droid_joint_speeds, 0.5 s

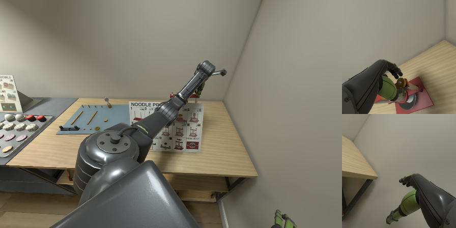R joints 26 47 -90 129 -47 -86 96, 368 -135 71, 58 0 -81, 81 -2 58, 96, tips 15 -12 123, 21 106 124, 4 106 125, -13 107 122, -28 104 102. L joints 59 29 -13 65 1 -96 45, 623 465 236, 0 0 -100, -56 -83 0, 32, tips 15 -23 124, 24 -71 125, 6 -70 125, -10 -41 64, -22 -40 57. Torso joints 451. Base. Head 51 43. Camera 75 66 646, 46 57 -68, 78 -63 0

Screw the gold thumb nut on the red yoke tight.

[0.00, 0.00, 0.00, 0.00, 0.00, 0.00, 0.00, 0.00, 0.000, 0.000, 0.000, 0.000, 0.000, 0.000, 0.000, 0.000, 0.000, 0.000, 0.000, 0.000, 0.000, 0.000, 0.000, 0.00, 0.00, 0.00, 0.01, 0.00, -0.01, 0.00, 0.80, 0.000, -0.015, 0.000, 0.000, 0.017, 0.000, 0.000, 0.009, 0.000, 0.000, 0.000, 0.002, 0.002, 0.002, 0.004, 0.000, 0.000, 0.000, 0.000, 0.00, 0.00]
